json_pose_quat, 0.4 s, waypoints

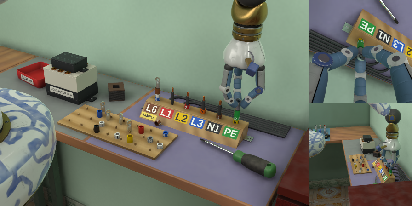R 599 -195 809, 0 0 -100, -12 99 0, 8, tips 0 -13 148, 10 5 147, -10 5 147. Base. Camera -151 -544 1243, 69 54 -48, 62 -78 1
{"arm": {"position": [0.599, -0.195, 0.809], "rotation": [0.002, 0.062, -0.998, 0.000], "gripper": 0.008, "thumb": [0.000, -0.013, 0.148], "index": [0.010, 0.005, 0.147], "middle": [-0.010, 0.005, 0.147]}, "base": [0.000, 0.000, 0.000]}

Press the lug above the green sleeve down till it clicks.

{"arm": {"position": [0.582, -0.184, 0.840], "rotation": [0.001, 0.027, -1.000, 0.001], "gripper": 0.020, "thumb": [0.000, -0.019, 0.147], "index": [0.015, 0.008, 0.147], "middle": [-0.015, 0.008, 0.147]}}
